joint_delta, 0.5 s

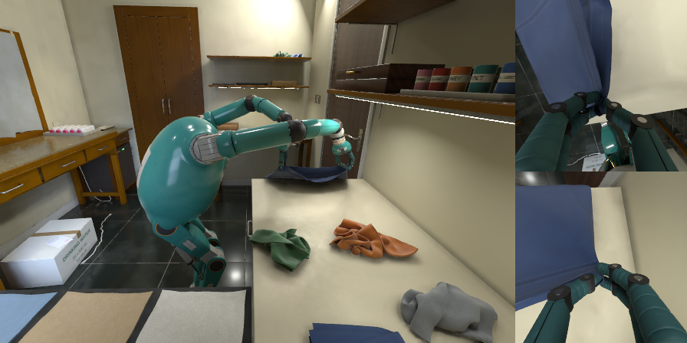R joints 122 49 -96 53 -86 64 -119, 764 -224 948, 44 -6 -89, 79 -45 42, 0, tips 0 -6 146, 12 1 146, -12 4 146. L joints 140 24 -96 81 119 -78 138, 444 -113 947, 0 2 -100, -54 -84 -1, 0, tips 0 5 146, 12 -9 146, -12 -7 148. Torso joints 397. Base. Camera -51 -1139 1347, 31 88 -36, 94 -33 1

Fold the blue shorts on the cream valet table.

R499499500497499499503501t500531480i500479487m500479487 L499500501502503499498500t500471480i500522489m500526486 B475423498
